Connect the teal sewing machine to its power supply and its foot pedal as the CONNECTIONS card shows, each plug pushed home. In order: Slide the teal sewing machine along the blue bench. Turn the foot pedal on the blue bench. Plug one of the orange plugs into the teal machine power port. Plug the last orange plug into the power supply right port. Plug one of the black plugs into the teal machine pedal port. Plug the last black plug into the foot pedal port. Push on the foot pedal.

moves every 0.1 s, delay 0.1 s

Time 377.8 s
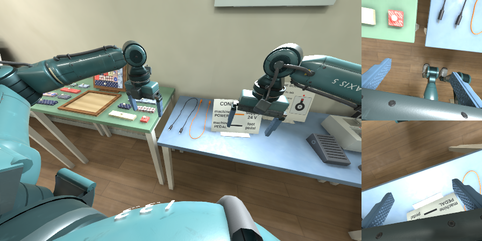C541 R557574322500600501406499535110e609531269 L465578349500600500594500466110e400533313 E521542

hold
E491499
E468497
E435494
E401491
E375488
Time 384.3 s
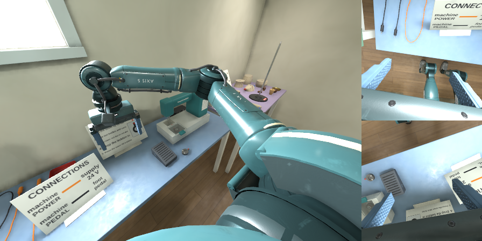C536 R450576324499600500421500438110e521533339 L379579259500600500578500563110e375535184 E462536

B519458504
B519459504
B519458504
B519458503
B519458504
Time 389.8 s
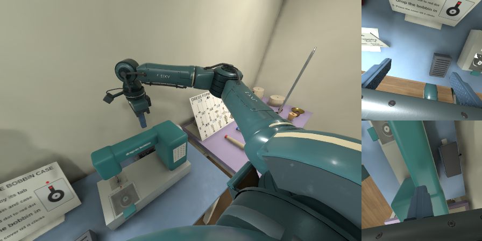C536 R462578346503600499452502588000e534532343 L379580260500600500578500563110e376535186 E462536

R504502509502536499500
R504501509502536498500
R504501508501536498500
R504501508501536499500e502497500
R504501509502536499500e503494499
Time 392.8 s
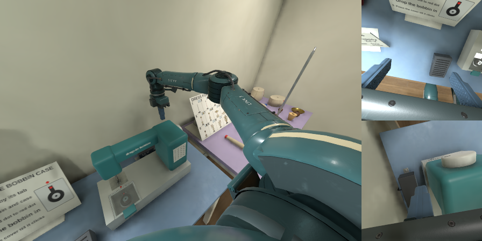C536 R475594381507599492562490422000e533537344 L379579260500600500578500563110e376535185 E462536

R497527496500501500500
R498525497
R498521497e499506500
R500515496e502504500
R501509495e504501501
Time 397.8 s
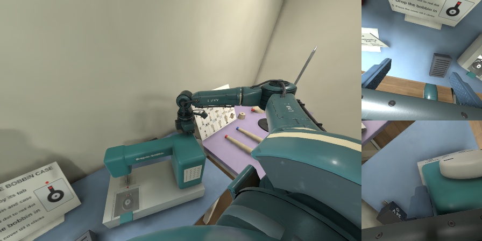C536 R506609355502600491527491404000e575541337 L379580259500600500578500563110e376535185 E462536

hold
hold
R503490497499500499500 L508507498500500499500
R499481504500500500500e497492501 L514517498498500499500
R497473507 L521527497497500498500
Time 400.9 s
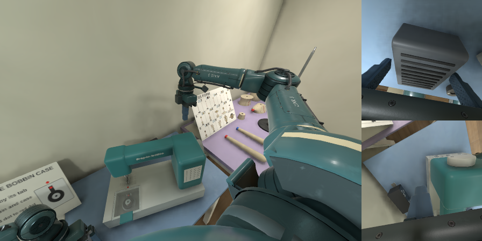C536 R504583366497599489543491410000e572534338 L421650259524594475574500567110e380565211 E462536

L500509500
hold
hold
L500499500500500500460
L500499500500500500460
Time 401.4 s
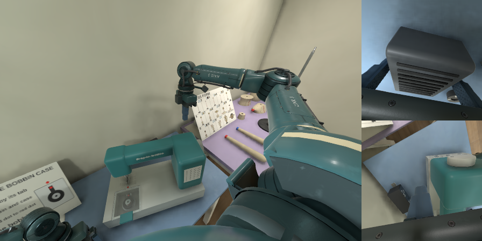C536 R504583366497599489543491410000e572534338 L421653259524594475573500568110e381567212 E462536

L500500500500500500460
L500500500500500500460
L500500500500500500460
L500500500500500500490
L500500500500500500490
L500500500500500500490
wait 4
L495500499501496501500
L490500497501491501500
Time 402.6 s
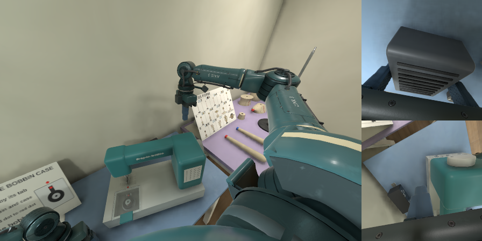C536 R504583366497599489543491410000e572534338 L421653258524594475573500568090e381567212 E462536

L487500496500486500500
L487500496500484500500
L488500496500481500500
L489500496500480500500
L491500496500479500500
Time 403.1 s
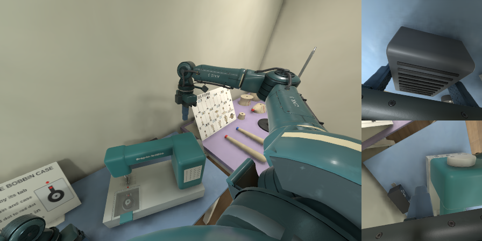C536 R504583366497599489543491410000e572534338 L416653257528594481555500583090e379566205 E462536

L493500497500479500500
L494500497500479500500e497494484
L495500498501479500500
L496500498501479499500
L497500498501480499500
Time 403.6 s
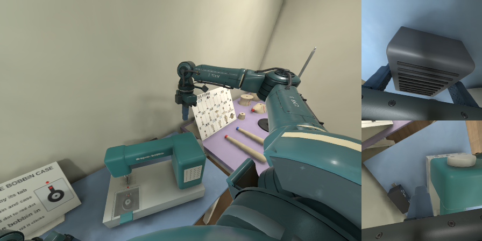C536 R504583366497599489543491410000e572534338 L412653256533594492522500597090e378564197 E462536

L498500498501480499500
L499500498501479499500
L500500499501479499500
L501500499501480499500
L501500499501480499500
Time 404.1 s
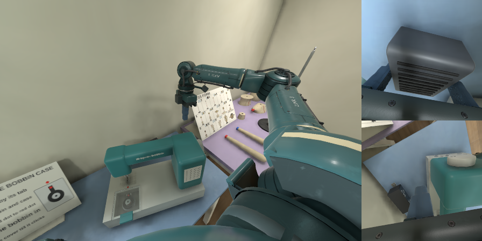C536 R504583366497599489543491410000e572534338 L411653255533594504487500599090e378564189 E462536

L501500499501480499500
L501500499501480499500
L502500499501480499500
L502500500501482499500
L502500500501484499500
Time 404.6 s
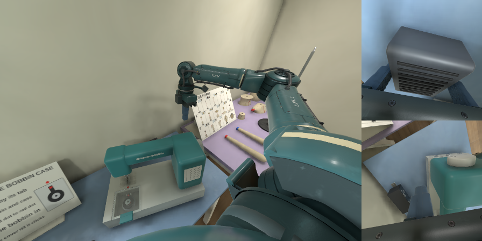C536 R504583366497599489543491410000e572534338 L411653255530594515454500589090e379563183 E462536

L502500500501487499500e500497494
L502499500501489500500
L502499500501493500500
hold
hold
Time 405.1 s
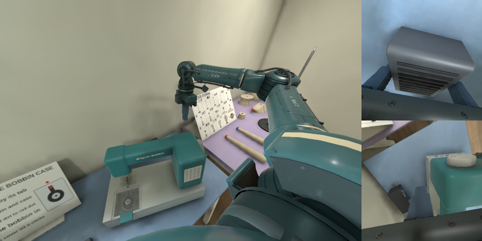C536 R504583366497599489543491410000e572534338 L411653254526594521437500578090e379563181 E462536

hold
L500500501
L500500501501500500520
R500500500
hold
hold
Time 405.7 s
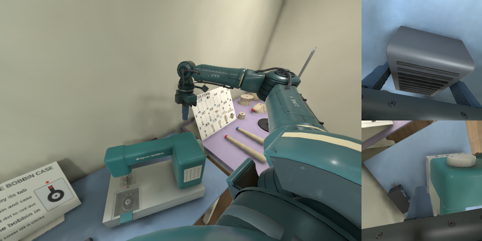C536 R504583366497599489543491410000e572534338 L411653254526594522437500577103e379563181 E462536

R498499499500499500500 L499498499
R489497496502492501500 L498488498
R478495493504484502500 L496477498
R467493490506476503500 L494467499
R461492488508470504500 L491463503500501500500
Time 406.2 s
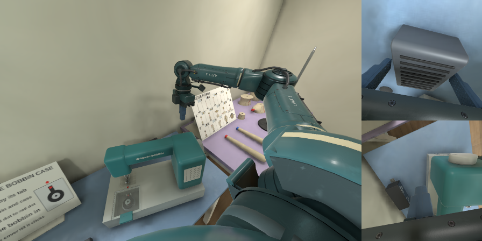C536 R500582365497600492553495415000e569533339 L410648254526594522436499577110e379560178 E462536

R458491486509467504500 L485464516502503500500
R458491485509467503500 L480466529504506500500
R460491486508469502500 L478467537507510500500
R464492488507472502500e475491503 L477467539510512501478e496494517
R471494490506478502500 L477466540513514501500e496493517
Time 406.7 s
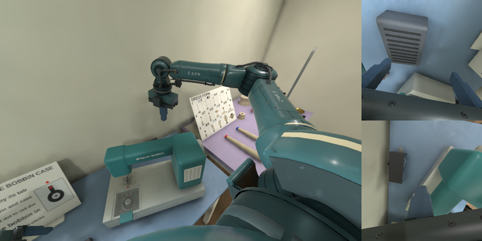C536 R479577357493600504590508458000e556530342 L402629264528593525443495582110e378555179 E462536

R480496492505485501500 L477467538513514501460e496493518
R489498496503492500500 L479469535511512501500e497497519
R496499499501497500500 L482473532509510501460e498499519
R500499500 L486479524506507501465
L489485517504503500500
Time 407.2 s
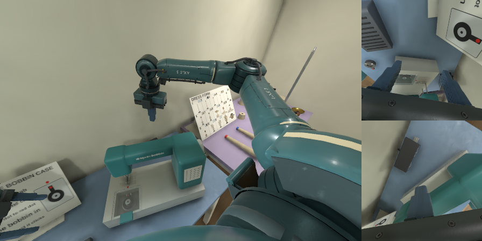C536 R469575354490599510598512482000e549528343 L390613283534587537463476590070e376553189 E462536

L494492509502501500500
hold
hold
L500500500
E502500
E518501
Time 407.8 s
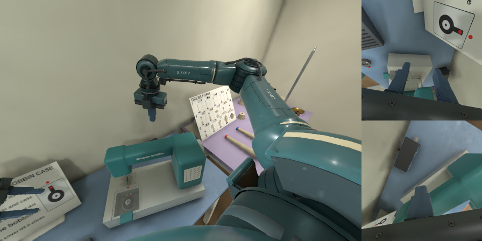C536 R470575354490599509598512482000e549528343 L387609288535586539466473590044e376553192 E462536

E547502
E581504
E608505
E620506
E613505
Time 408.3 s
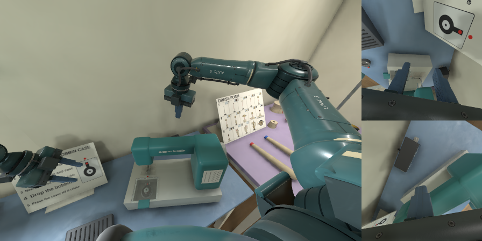C536 R505575358493599512589512456000e579528325 L408608316544586528492473596044e371552228 E478537

E588504
hold
hold
hold
hold
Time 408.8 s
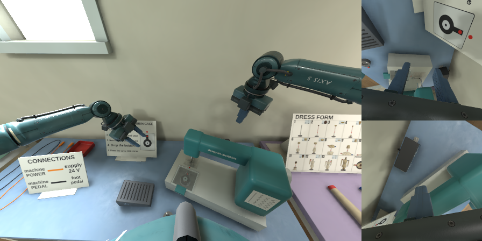C538 R559575344498599514563512423000e613527284 L454608347551586507533473590044e383552282 E502538

hold
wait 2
L500496505501501500500
L501493510502502499500
L501492512502503499500
L501493510502503499500
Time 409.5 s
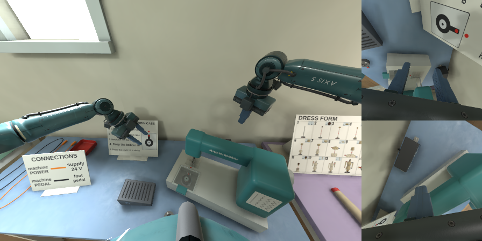C538 R560575344498599514562512423000e613527283 L455606349552585507535471589044e384552284 E503538

hold
hold
L500500500
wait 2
B500501500
B500503500
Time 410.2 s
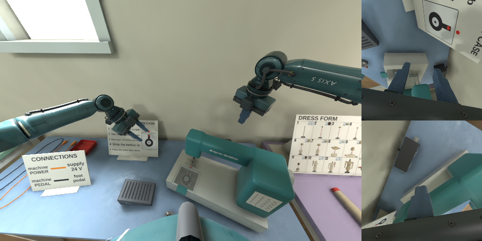C538 R560575344498599514562512423000e613527283 L455605352553585507537470588044e385552285 E503538

B500505500
B500507500
B500509500
B500512500
B500514500
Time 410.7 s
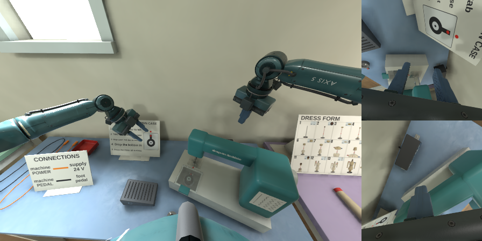C538 R560575344498599514562512423000e614527283 L455605352553585507537470588044e386552285 E503538

B500516500
B500517500
B500519500
B500521500
B499523500
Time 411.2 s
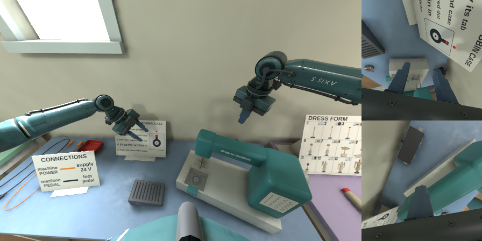C538 R560575344498599514562512423000e614527283 L455605352553585507537470588044e386552285 E503538

B499525500
B500526500
B500528500
B500530500
B500531500
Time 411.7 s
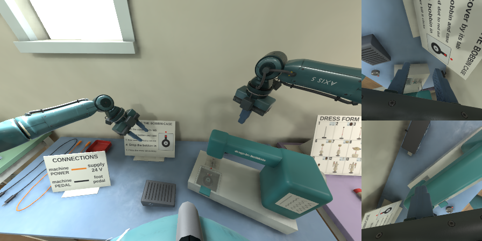C538 R560575344498599514562512423000e615527283 L455605352553585507537470588044e387552285 E503538

B500532501
B500534501
B500535500
B499536500
B499537500
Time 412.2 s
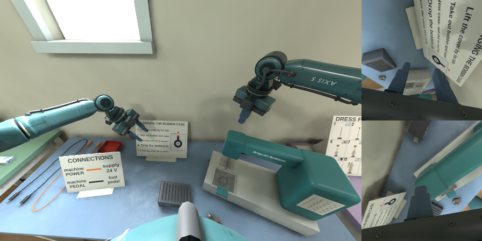C538 R560575344498599514562512423000e615527283 L455605352553585507537470588044e387552285 E503538

B500538500
B500539500
B500540500
B500540500
B500540500
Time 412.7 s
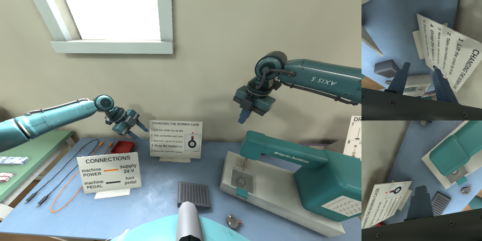C538 R560575344498599514562512423000e615527283 L455605352553585507537470588044e387552285 E503538

B499541500
B499542500
B500542500
B500542501
B500542501
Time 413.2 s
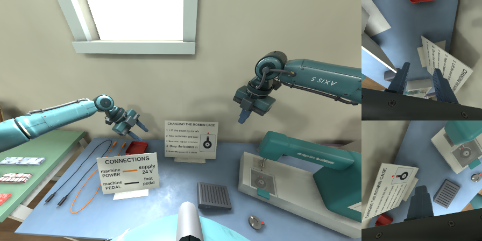C538 R560575344498599514562512423000e615527283 L455605352553585507537470588044e388552285 E503538

B500542500
B500542500
B499541500
B499540500
B500540500
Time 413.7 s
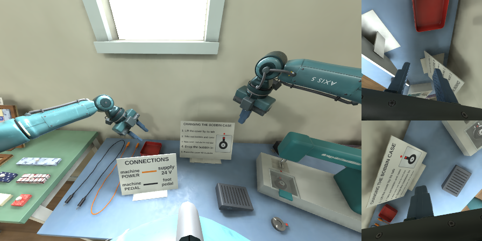C538 R560575344498599514562512423000e615527283 L455605352553585507537470588044e387552285 E503538

B500540500
B500539500
B500538500
B500537500
B499536500
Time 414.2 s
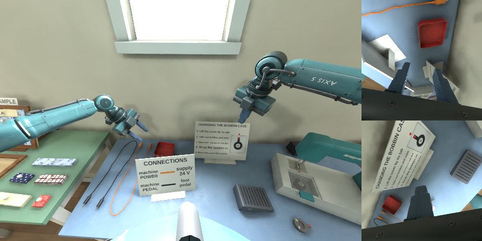C538 R560575344498599514562512423000e615527283 L455605352553585507537470588044e387552285 E503538

B499534500
B500533501
B500532501
B500531500
B500529500
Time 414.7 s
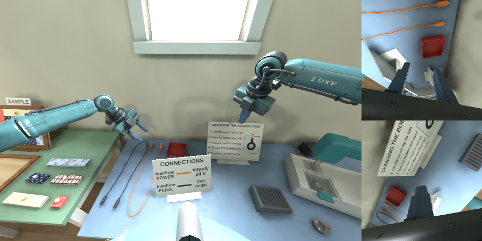C538 R560575344498599514562512423000e615527283 L455605352553585507537470588044e387552285 E503538

B500527500
B500526500
B500525500
B500523500
B499520500
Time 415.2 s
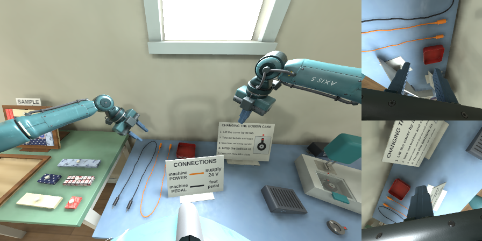C538 R560575344498599514562512423000e614527283 L455605352553585507537470588044e387552285 E503538

B499518500
B500517500
B500515500
B500513500
B500511500
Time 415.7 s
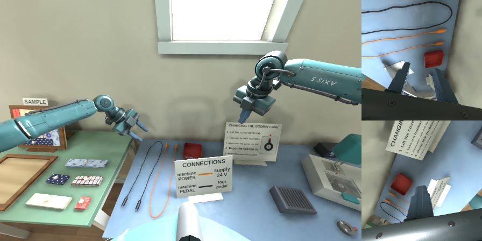C538 R560575344498599514562512423000e614527283 L455605352553585507537470588044e386552285 E503538

B500509500
B500507500
B500504500
B500502500
hold
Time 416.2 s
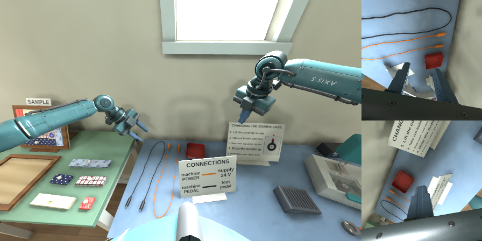C538 R560575344498599514562512423000e613527283 L455605352553585507537470588044e386552285 E503538

hold
hold
R500502500 L500502500
R500508500e500508500 L500508500e500508500
R500516500e500517500 L500516500e500517500
R500524500e500523500 L500524500e500523500
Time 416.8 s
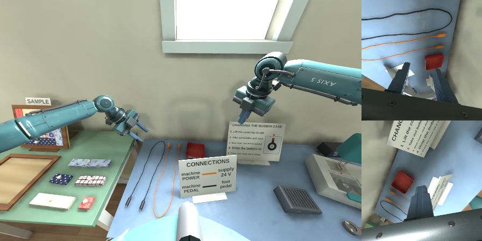C538 R560575344498599514562512423000e613527283 L455605352553585507537470588044e385551285 E503538

R500527500e500524500 L500527500e500524500
R500527500e500525500 L500527500e500524500
R500523500e500523500 L500523500e500523500
R500522500e500522500 L500522500e500523500
R500522500e500522500 L500522500e500522500
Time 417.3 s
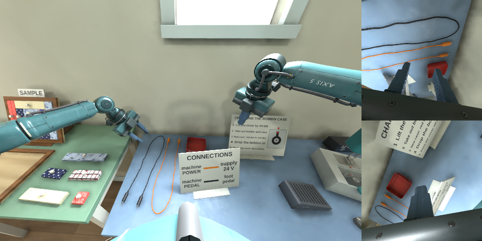C538 R560576344498599514562512423000e613527283 L455606352553585507537470588044e385551285 E503538

R500518500e500521500 L500518500e500520500
R500510500e500514500 L500510501e500514500
L500502500
hold
hold
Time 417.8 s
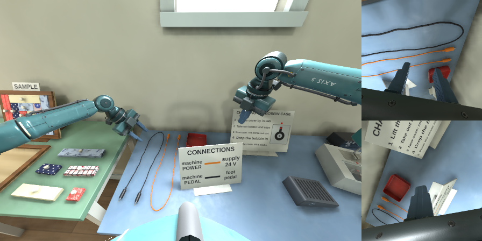C538 R560575344498599514562512423000e613528283 L455605352553585507537470588044e385552285 E503538

hold
L502503503504506501500
L505504506509514503500
L507504507514521505500
L507504507517525506500
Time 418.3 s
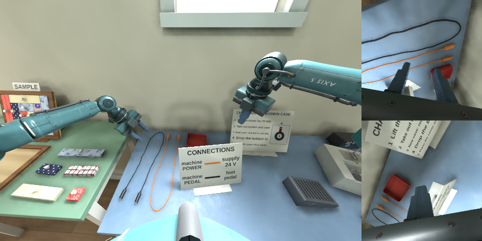C538 R560575344498599514562512423000e613528283 L456606353551585508549464579044e387553286 E503538

L506505507519528507500
L505504506519529507500
L504503505519530508500
L504503504518530508500e505498506
L503503504517530508500e504497505
